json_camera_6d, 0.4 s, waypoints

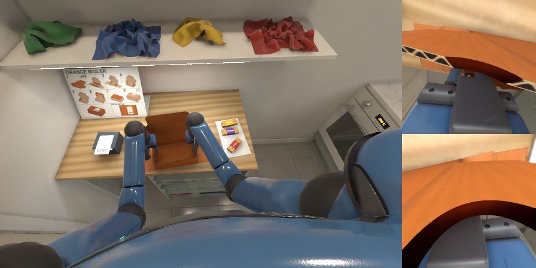R -27 62 883, -1 53 85, 99 -14 9, 0. L -255 79 851, 4 43 90, 99 -16 3, 34. Base. Camera 854, 0 -53 -85
{"right": {"position": [-0.027, 0.062, 0.883], "rotation": [-0.167, -0.837, 0.521, 0.986, -0.138, 0.093], "gripper": 0.000}, "left": {"position": [-0.255, 0.079, 0.851], "rotation": [-0.155, -0.891, 0.426, 0.987, -0.156, 0.035], "gripper": 0.034}, "base": [0.000, 0.000, 0.000]}

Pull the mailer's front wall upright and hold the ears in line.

{"right": {"position": [-0.026, 0.065, 0.888], "rotation": [-0.167, -0.837, 0.521, 0.986, -0.139, 0.092], "gripper": 0.000}, "left": {"position": [-0.253, 0.109, 0.885], "rotation": [-0.167, -0.839, 0.518, 0.986, -0.142, 0.088], "gripper": 0.000}, "base": [0.000, 0.000, 0.000]}
